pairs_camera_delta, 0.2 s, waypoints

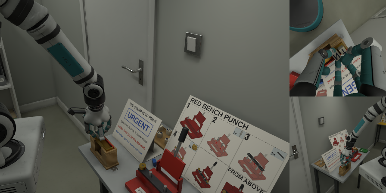R -193 147 988, -6 73 68, 79 -38 48, 18, tips 0 -23 152, 25 -8 108, 8 12 147, -7 12 148, -26 -9 108. Base. Camera 687, 2 -90 -44

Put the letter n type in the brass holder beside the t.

position x=+2 y=+3 z=+5 rotation rx=-2.9 ry=-1.9 rz=+3.7 grip=-15 thumb thumb_x=+0 thumb_y=+11 thumb_z=-4 index index_x=+0 index_y=+0 index_z=+0 middle middle_x=-4 middle_y=-6 middle_z=-3 ring ring_x=+4 ring_y=-7 ring_z=-4 little little_x=+0 little_y=+0 little_z=+1 | base forward=+0 left=+0 turn_left=+0.0
